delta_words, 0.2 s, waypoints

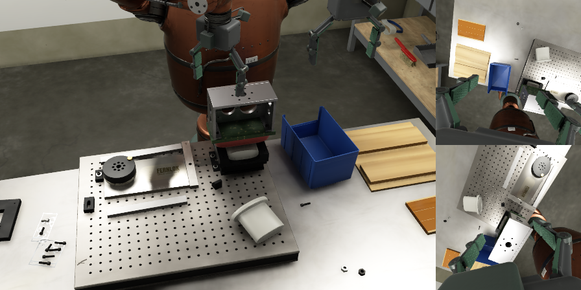R -6 721 1036, 0 100 -1, -81 0 59, 122. L 296 636 1013, 0 100 0, -98 0 -21, 138. Camera 1061, -1 67 74, 100 1 0

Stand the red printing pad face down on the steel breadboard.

R right 43 down 12 away 39 tipaway 1 cw 22 L up 1 tipaway 0
